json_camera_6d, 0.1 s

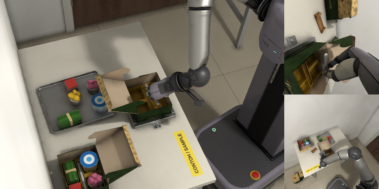R 32 1 1486, -31 8 95, -89 33 -31, 0, tips 14 28 105, 14 44 106, 5 37 56, -9 35 50. Base. Camera 1311, 4 -57 -82
{"arm": {"position": [0.032, 0.001, 1.486], "rotation": [0.335, 0.942, 0.029, -0.891, 0.326, -0.315], "gripper": 0.000, "thumb": [0.014, 0.028, 0.105], "index": [0.014, 0.044, 0.106], "middle": [0.005, 0.037, 0.056], "ring": [-0.009, 0.035, 0.050]}, "base": [0.000, 0.000, 0.000]}

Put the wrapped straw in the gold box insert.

{"arm": {"position": [0.024, 0.002, 1.527], "rotation": [0.316, 0.949, 0.012, -0.911, 0.307, -0.276], "gripper": 0.000, "thumb": [0.015, 0.036, 0.103], "index": [0.014, 0.042, 0.105], "middle": [0.005, 0.037, 0.056], "ring": [-0.008, 0.035, 0.050]}, "base": [0.000, 0.000, 0.000]}
